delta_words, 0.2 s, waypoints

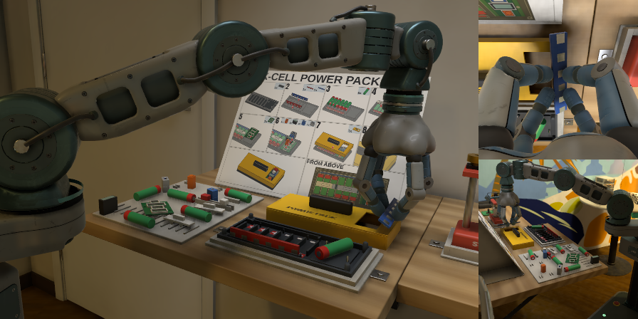R 258 238 656, 0 100 0, 21 0 -98, 26, tips 0 -22 156, 21 0 156, 0 23 156, -20 0 155. Base. Camera 1095, 0 24 97, 100 -2 0

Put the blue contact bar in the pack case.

R left 1 up 19 close 15t500503498i492501496m501492496r505501498 B500500500
